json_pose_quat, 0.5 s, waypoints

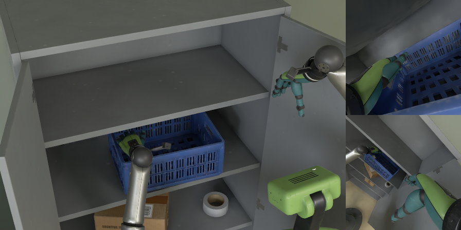R 319 -1 530, 0 0 -100, 93 36 0, 96, tips 15 -12 123, 21 106 124, 4 106 125, -13 107 122, -28 104 102. L 642 448 128, 48 0 -88, -84 -30 -46, 0, tips 65 -96 80, 23 -80 105, 4 -84 111, -13 -78 106, -31 -69 91. Camera -862 481 1357, 81 -10 -58, -12 -99 0
{"right": {"position": [0.319, -0.001, 0.530], "rotation": [0.000, 0.565, 0.825, 0.001], "gripper": 0.096, "thumb": [0.015, -0.012, 0.123], "index": [0.021, 0.106, 0.124], "middle": [0.004, 0.106, 0.125], "ring": [-0.013, 0.107, 0.122], "little": [-0.028, 0.104, 0.102]}, "left": {"position": [0.642, 0.448, 0.128], "rotation": [0.147, -0.781, 0.574, -0.199], "gripper": 0.000, "thumb": [0.065, -0.096, 0.080], "index": [0.023, -0.080, 0.105], "middle": [0.004, -0.084, 0.111], "ring": [-0.013, -0.078, 0.106], "little": [-0.031, -0.069, 0.091]}}

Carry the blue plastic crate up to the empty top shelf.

{"right": {"rotation": [0.001, 0.565, 0.825, 0.001]}, "left": {"position": [0.608, 0.536, 0.128], "rotation": [0.146, -0.782, 0.573, -0.200], "ring": [-0.013, -0.079, 0.107], "little": [-0.033, -0.069, 0.092]}}
